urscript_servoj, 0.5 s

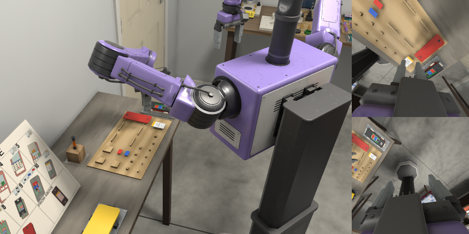R joints 144 42 60 116 97 102 -150, 400 -138 357, 0 0 -100, 0 -100 0, 94. L joints 115 38 49 104 84 72 -73, 492 177 126, 1 0 -100, 95 -32 1, 26. Torso joints 836. Base. Camera -523 771 962, 64 -47 -61, -57 -82 3
servoj([2.5113, 0.7325, 1.0538, 2.0178, 1.6932, 1.7731, -2.6236]) # right
rq_move(0) # right
servoj([2.0052, 0.6663, 0.8528, 1.8225, 1.4673, 1.2622, -1.2781]) # left
rq_move(184) # left
set_torso([0.836])
set_base([0.000, 0.000, 0.0000])

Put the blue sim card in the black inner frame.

servoj([2.5118, 0.7319, 1.0540, 2.0185, 1.6929, 1.7731, -2.6225]) # right
servoj([2.1271, 0.8846, 0.7574, 1.9927, 1.3895, 1.3079, -0.9355]) # left
set_base([0.000, 0.000, 0.0001])
